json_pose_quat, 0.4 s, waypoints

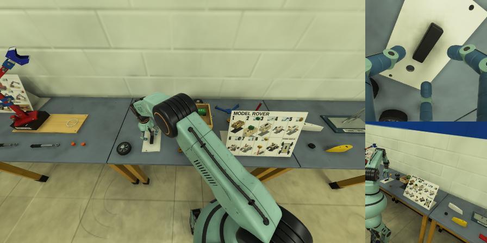R 511 392 67, 1 0 -100, 1 100 0, 64, tips 0 -39 147, 35 20 147, -35 20 146. Base. Camera 43 204 767, 62 -4 -78, -7 -100 0
{"arm": {"position": [0.511, 0.392, 0.067], "rotation": [0.004, 0.006, 1.000, 0.001], "gripper": 0.064, "thumb": [0.000, -0.039, 0.147], "index": [0.035, 0.020, 0.147], "middle": [-0.035, 0.020, 0.146]}, "base": [0.000, 0.000, 0.000]}

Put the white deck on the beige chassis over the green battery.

{"arm": {"position": [0.509, 0.393, 0.032], "gripper": 0.050, "thumb": [0.000, -0.033, 0.147], "index": [0.029, 0.017, 0.146], "middle": [-0.029, 0.017, 0.146]}}
